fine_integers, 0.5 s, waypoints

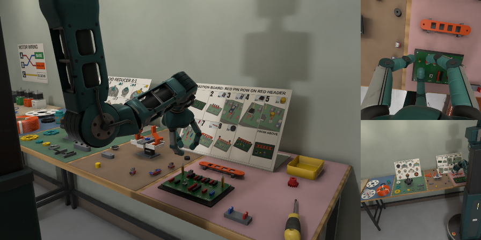R 452 63 108, 32 5 -95, -29 -95 -15, 29, tips 0 -23 152, 20 11 152, -20 11 153. Base. Camera -202 -520 414, 72 66 -24, 67 -74 -2
45202,6319,10786,-29661,4720,-4777,2922,0,-2306,15249,1967,1135,15205,-1989,1148,15252,0,0,0

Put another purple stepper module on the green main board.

45188,10219,12358,-29650,2834,-4824,4401,0,-3006,15248,2667,1535,15205,-2589,1548,15252,2,0,-1
